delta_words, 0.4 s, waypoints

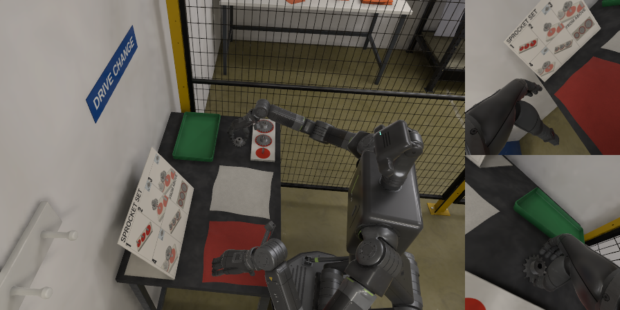R 45 1190 1179, 0 100 0, -100 0 9, 48, tips 15 15 124, 21 78 126, 4 78 125, -12 79 122, -28 81 109. L 18 1044 436, 0 100 0, 97 0 -26, 96, tips 15 12 123, 21 -106 124, 4 -106 125, -13 -107 122, -28 -104 102. Base. Camera 2073, 1 75 67, 100 -1 0

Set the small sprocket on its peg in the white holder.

R right 1 down 11 near 1 tipaway 0 close 4t500503500i500496499m500497500r500497500l500498500 L right 1 tipaway 0 B500500500
